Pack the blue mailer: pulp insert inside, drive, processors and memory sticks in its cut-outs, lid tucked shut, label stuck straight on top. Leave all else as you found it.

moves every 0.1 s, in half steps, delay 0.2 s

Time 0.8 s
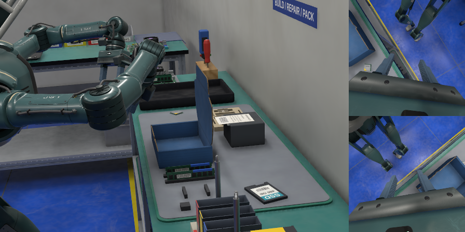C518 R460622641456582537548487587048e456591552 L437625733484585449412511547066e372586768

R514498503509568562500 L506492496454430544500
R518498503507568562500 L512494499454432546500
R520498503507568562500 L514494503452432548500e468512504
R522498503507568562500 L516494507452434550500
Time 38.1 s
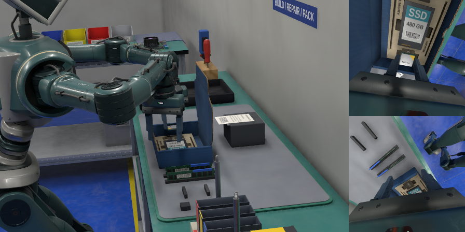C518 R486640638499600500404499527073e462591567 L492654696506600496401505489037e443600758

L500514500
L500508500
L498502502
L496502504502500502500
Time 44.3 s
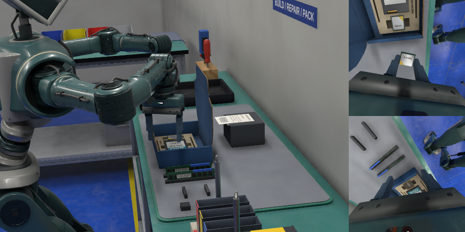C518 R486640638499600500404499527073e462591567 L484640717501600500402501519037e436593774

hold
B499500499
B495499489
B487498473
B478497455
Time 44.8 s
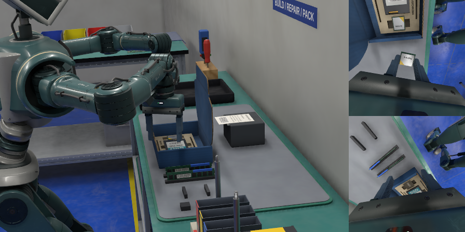C518 R486640637499600500404499527073e460591566 L484640717500600500402500518037e436593773

B472496443
B469496437
B471496441
B476497451
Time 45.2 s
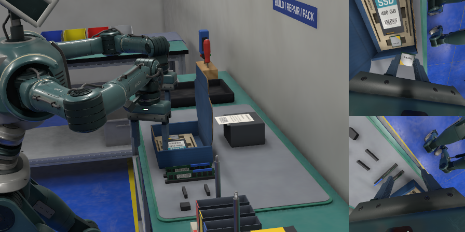C518 R472640619499600500408499540073e433591549 L480640698500600500405500532037e441593759

B484498468
B494500486
hold
hold
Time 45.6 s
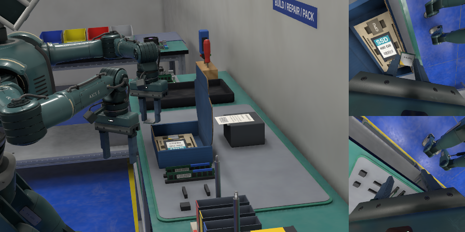C518 R455640603500600501414499551073e413591541 L474640680501600500410500543037e443593748

hold
hold
hold
hold
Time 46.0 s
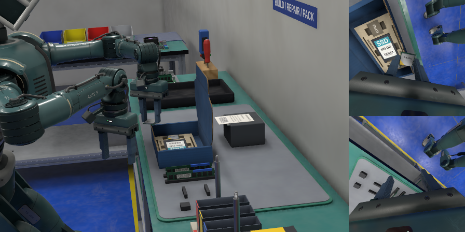C518 R456640604499600500414499551073e414591542 L475640681500600500410500543037e443593749

L513504483500490500500
L528508465500478500500
L544512448500470500500
L555514437500466498500
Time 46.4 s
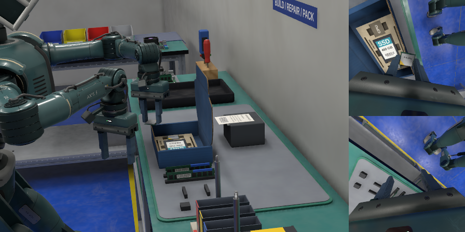C518 R456640604499600500414499551073e414591542 L478641678500600500407500536037e444593744

L559514435500464498500
L557514437500464498500
L549514446500464498500
L542512454500464498500
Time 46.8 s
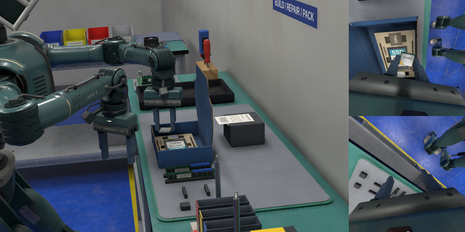C518 R456640604499600500414499551073e414591542 L489644665499600500401499512037e446594726

L530510466500470498500
L521508475500478498500
L511506487
hold
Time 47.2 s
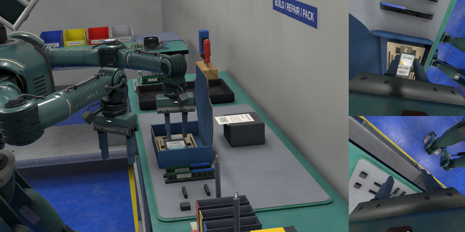C518 R456640604499600500414499551073e414591542 L496647657499600500401499490037e445595712

hold
hold
L500520502498500496500
L498542506494500492500e506516538
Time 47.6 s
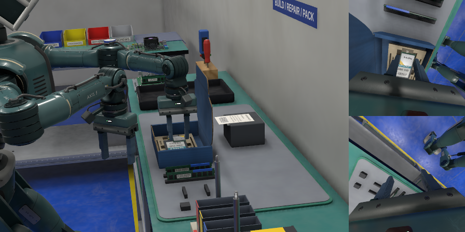C518 R456640604499600500414499551073e414591542 L496647657500600500401500489037e445595711

L498552508492500490500e506524544
L498546508494500492500
L498536504496500496500
L500522502
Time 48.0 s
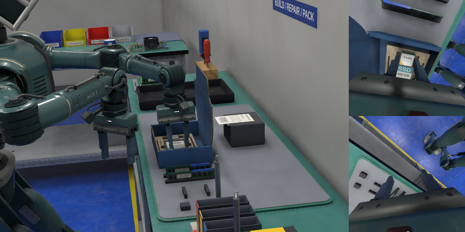C518 R456640604499600500414499551073e414591542 L496656658506600495401505488037e446600719

L500514500
L500508500
L498504502
hold
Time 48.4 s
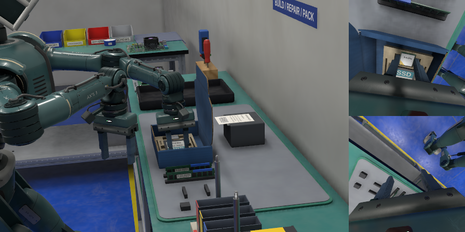C518 R456640604499600500414499551073e414591542 L496660658506600494401506488037e446602720

L498506502506500506500
L498508502513500513500
hold
L500504498
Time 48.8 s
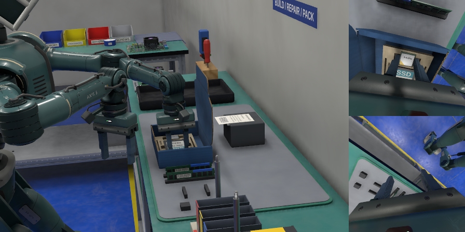C518 R456640604499600500414499551073e414591542 L496660659502600498401502489037e445602716

hold
hold
L500504500502500502510
L500502500502500502505
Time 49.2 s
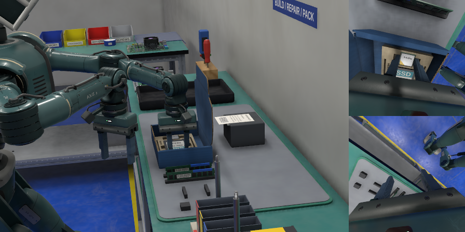C518 R456640604499600500414499551073e414591542 L496661658500600499401500489037e445602714

L500502500500500500500
hold
hold
L500500500
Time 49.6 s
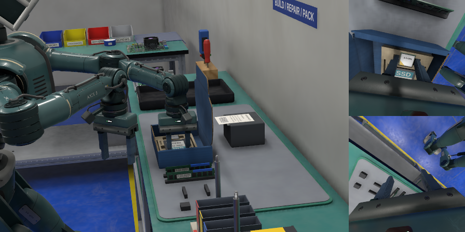C518 R456640604499600500414499551073e414591542 L496661658500600500401500489042e445602714

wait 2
R517504511500510500460 L500484500
R535508520500520500460 L500464500
R549514530500528500460 L502444500
R556516535500532500500 L500438502
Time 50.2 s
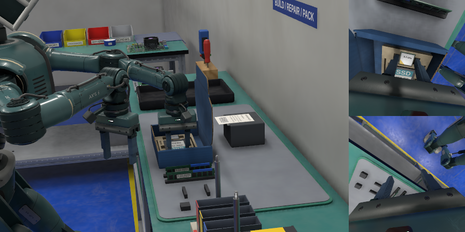C518 R460641606499600501418499557073e417590543 L495657658500600500401500489042e445600714

R560516537500534500500 L497450512500504500500
R562514537498536498500 L493468526500508500500
R562514537498536498460 L487480555500510500500e507484568
R562514537500534498465 L478484577500512502500
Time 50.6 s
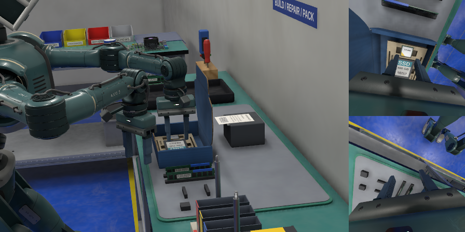C518 R472644613499600500434499575055e429591551 L495647661500600500400500491042e446596718

R562514537500534500500 L471488596500512502500
R560516537500534500500e544498546 L469488602500512502500
R560514537500536498500 L467490604500512502500
R562514537500536498500 L467490604500514502500
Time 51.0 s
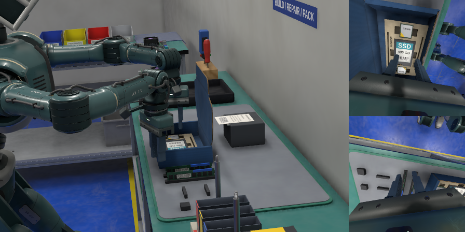C518 R485647621499600500455499589020e440591561 L490644679500600500400500500042e445594740

R560514537500534498500 L465494604500514502500
R558514533500532498500 L465494604500516502500e459496596
R545512528500526498500 L463494604500522502500e452494592
R533508520500518500500 L463494602500528502500e446496587
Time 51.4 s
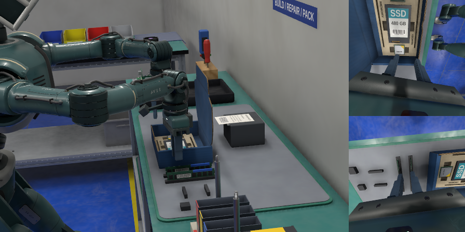C518 R498650629500600500479500598020e448592571 L483642701500600499401500511042e438594761

R519504511500510500500 L461496600500530502500e440500583
L459496600500532502500e436500577
L459496600500532502500e431500571
L463496596500528500500
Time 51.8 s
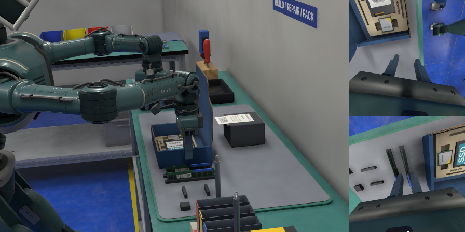C518 R502651631499600500488500599020e451593576 L474641723500600500405500532042e425594779

L470496580500520500500
L479498557500514502500
L489498529500508502500
L496500510
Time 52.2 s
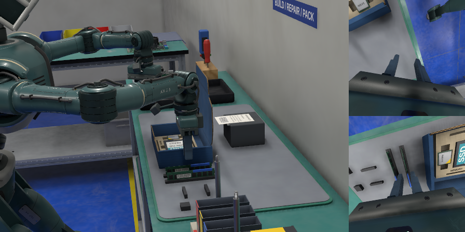C518 R502651631500600500488500599020e451593576 L468640740500600500412500547042e413594790

hold
hold
R500520500
R500540500
R498544500
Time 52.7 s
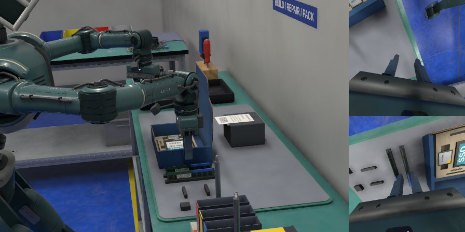C518 R502651631500600500488500599020e451593576 L468640741500600500412500548042e412594791

R500532500
R500518500
hold
hold
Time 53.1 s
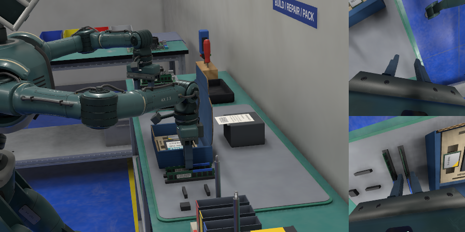C518 R502659631500600500488500599020e451597576 L468640741500600500412500548042e412594791

hold
R500498500500500500494
hold
hold
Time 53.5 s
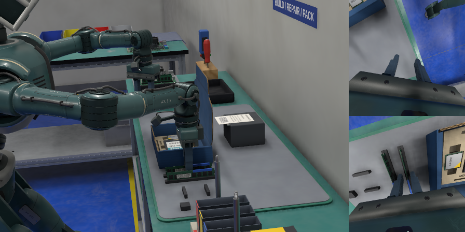C518 R502660631500600500488500599018e451597576 L468640741500600500412500548042e412594791

R500500500500500500495
hold
R500500500500500500497
hold
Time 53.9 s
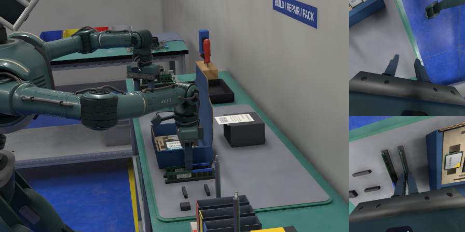C518 R502660631500600500488500599008e451597576 L468640741500600500412500548042e412594791

R500500500500500500497
hold
hold
R500480500500502500504e500482498
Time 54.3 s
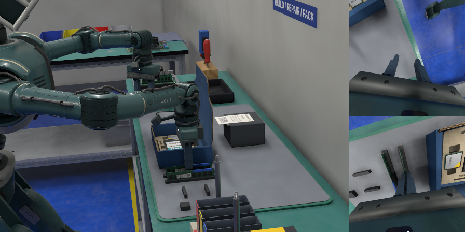C518 R502660631500600500488500599002e451597576 L468640741500600500412500548042e412594791

R500460500500506500500
R494444508502516498500
R487438519504528498500
R476430533504534496500
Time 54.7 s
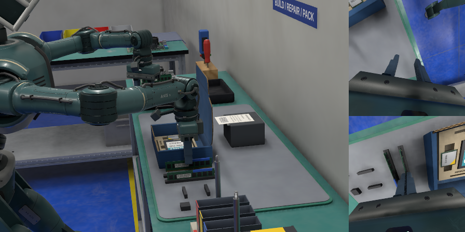C518 R502653632500600501493499600003e451593576 L468640741500600500412500548042e412594791

R466428546504536498500
R461434558504536498500
R459446562504538498500
R461466560504538496500e509476524
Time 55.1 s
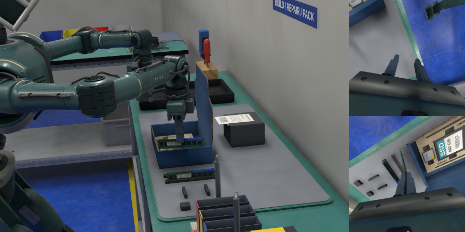C518 R495638641503600503519496598003e451587577 L468640741500600500412500548042e412594791

R467482558504538496500e509482524
R475498553506538498500e509488524
R482508549506538498500e511498527
R492516544506538498500
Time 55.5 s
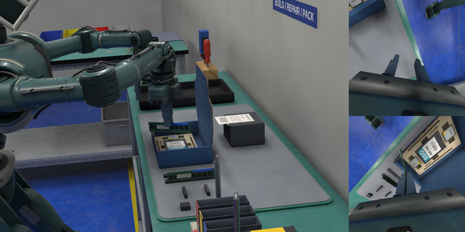C518 R488634653507600505545493589003e453583582 L468640741500600500412500548042e412594791

R500518542504538496500
R508516540504538496500
R514514539504538496500
R522512537506538496500
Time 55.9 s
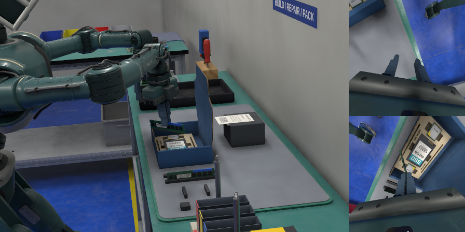C518 R488637662511599505567489573003e455584588 L468640741500600500412500548042e412594791

R526510535506536496500
R530508535504536496500
R532508535504538496500
R534506532504538496500e506496540
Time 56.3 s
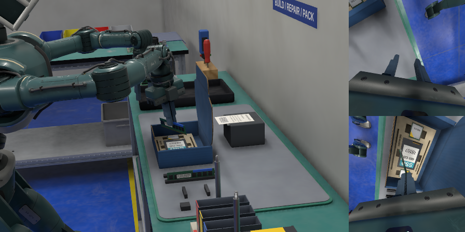C518 R493639670515599505584485552003e458585596 L468640741500600500412500548042e412594791

R536506530506538496500
R533508526506536496500
R531514525504534496500
R525528515502526498500
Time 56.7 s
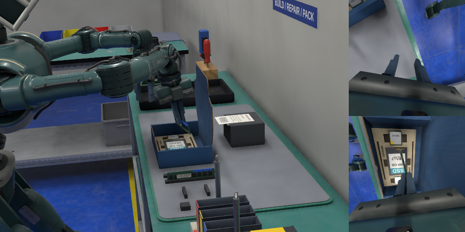C518 R500641676519598504595481526003e459586605 L468640741500600500412500548042e412594791

R518544509502518498500
R514552503
R512548501
R506530500
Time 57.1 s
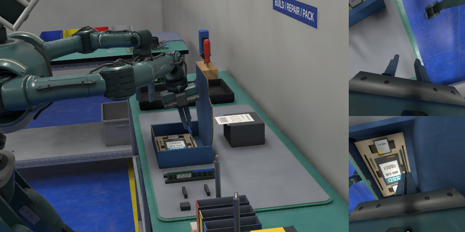C518 R504649679520598503597479512003e460590609 L468640741500600500412500548042e412594791

R502512500
hold
hold
R498502504506500502500
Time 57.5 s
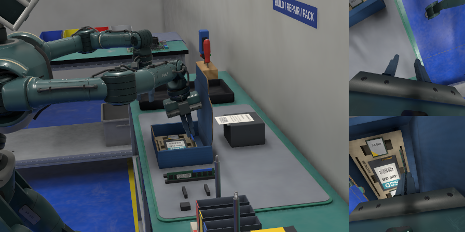C518 R505653679521598503597479513003e460593610 L468640741500600500412500548042e412594791

R498504508510500502500
R500508508
R502512502
R502510496e500500496
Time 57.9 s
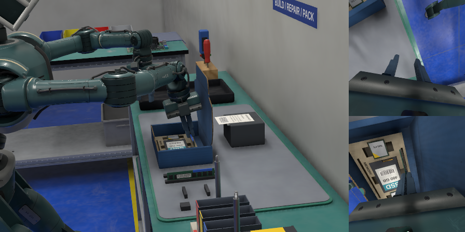C518 R505654680520598507597479512003e460594609 L468640741500600500412500548042e412594791

R504504492e502496496
R504502496496502498500e500494506
R504506500490502498500
R502510504
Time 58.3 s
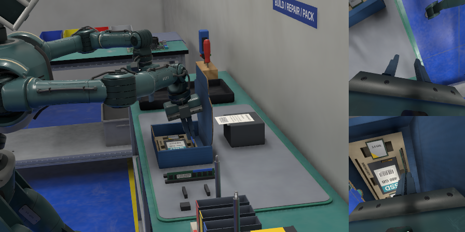C518 R506655679520598506597479511003e460594609 L468640741500600500412500548042e412594791

R502512504
R502510500
R502508500
hold
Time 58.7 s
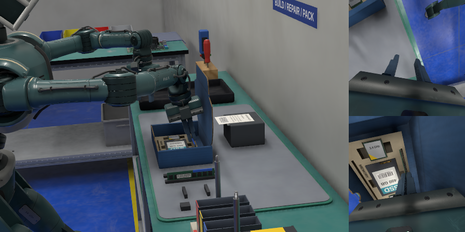C518 R506657679521598503597479512003e460594611 L468640741500600500412500548042e412594791

hold
hold
R500500500500500500510
hold
hold
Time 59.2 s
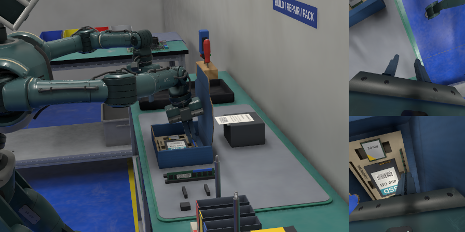C518 R506658679521598503597479512003e460595612 L468640741500600500412500548042e412594791

hold
hold
hold
R496482500
R492464498
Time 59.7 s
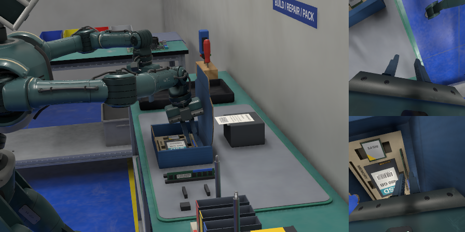C518 R506658679521598503597479512013e460595612 L468640741500600500412500548042e412594791

R488448499500498500500
R486446495498492502500
R481456487496480502500
R479474479496470502500e496480468
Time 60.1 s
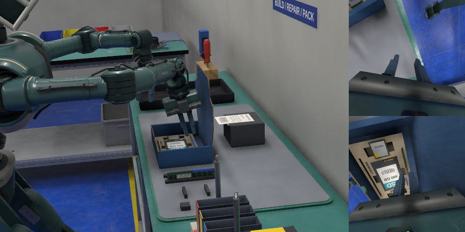C518 R504648679520598503597479514013e460590609 L468640741500600500412500548042e412594791

R475488471496466504500
R474494469496464504500
R474496467496464504500
R476496463496464504500
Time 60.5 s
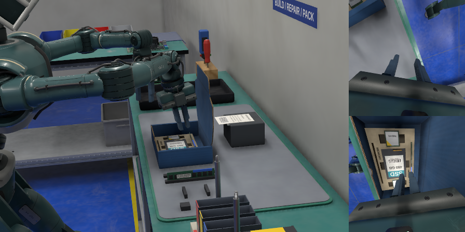C518 R499645673518598505591482537013e459588602 L468640741500600500412500548042e412594791

R478496461496464504500
R480498461496462504500
R484500461494462504500
R486502459494464504500e488494463
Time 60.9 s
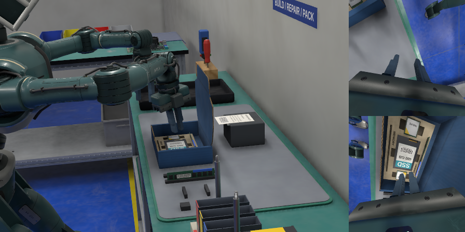C518 R494644666514599506578485560013e457588593 L468640741500600500412500548042e412594791

R490502456496464504500
R496502454496464504500
R502504450496464504500
R507506448496464504500
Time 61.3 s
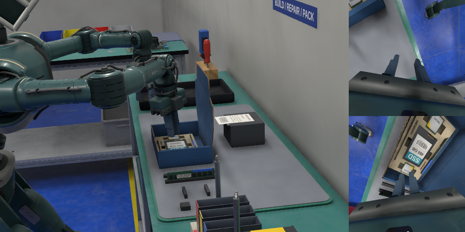C518 R492644656510599506560490580013e455588585 L468640741500600500412500548042e412594791

R515508445496464504500
R523508443494464502500
R531510438494462502500
R535512436496462504500
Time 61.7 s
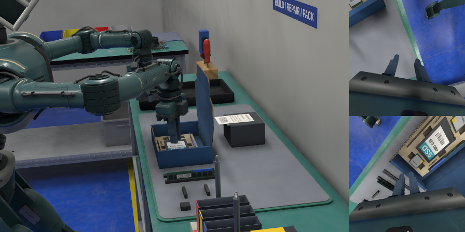C518 R495646645506600505537494593013e452589578 L468640741500600500412500548042e412594791

R535516432496464504500e491502482
R533518430496464502500
R521516435496462502500
R509516443496464502500
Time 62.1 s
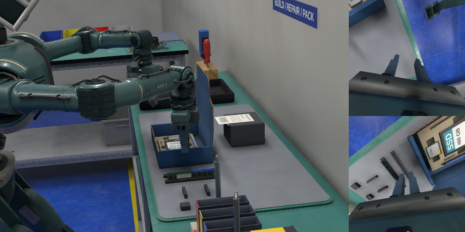C518 R502649631502600503511497599013e450590574 L468640741500600500412500548042e412594791

R502512460496472502500
R499508474496480502500
R497504488498488502500
hold
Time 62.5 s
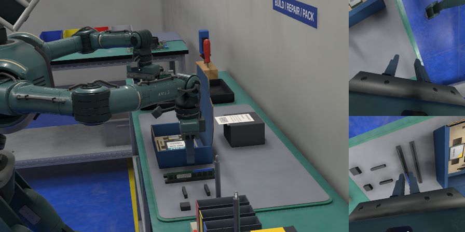C518 R503651622500600501490499599013e448592571 L468640741500600500412500548042e412594791

hold
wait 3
R500498502
hold
hold
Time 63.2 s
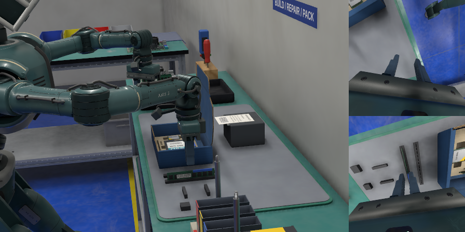C518 R503651621499600500488500599013e447592570 L468640741500600500412500548042e412594791

hold
R500520500500500500507
R500540502
R500546500
R500534500
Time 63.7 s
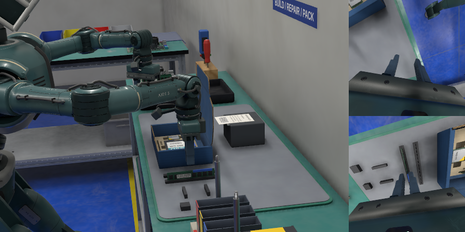C518 R503654621499600500488500599019e448594571 L468640741500600500412500548042e412594791

R500518500
hold
hold
hold
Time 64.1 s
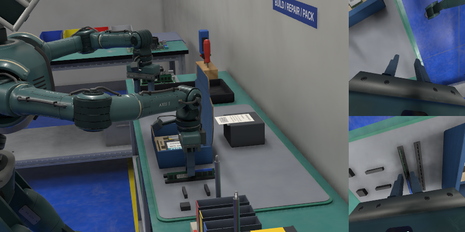C518 R503660622499600500488500599020e448596571 L468640741500600500412500548042e412594791

R500500500500500500494
hold
hold
R500500500500500500496
hold
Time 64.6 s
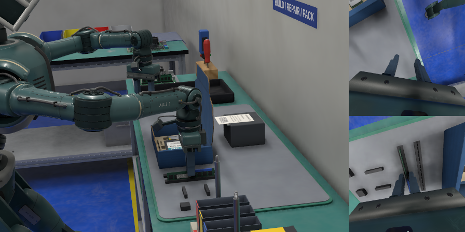C518 R503660622499600500488500599014e448596571 L468640741500600500412500548042e412594791

R500500500500500500497
hold
R500500500500500500497
hold
